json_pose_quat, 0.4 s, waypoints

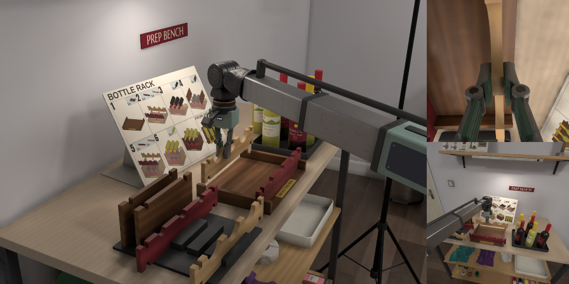R 802 -296 100, 0 0 -100, 100 1 0, 12. Camera 244 817 642, 43 -82 -38, -88 -47 0
{"arm": {"position": [0.802, -0.296, 0.100], "rotation": [0.000, 0.705, 0.710, 0.002], "gripper": 0.012}}

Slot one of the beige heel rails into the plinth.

{"arm": {"position": [0.801, -0.295, 0.089], "rotation": [0.001, 0.708, 0.706, -0.002], "gripper": 0.000}}
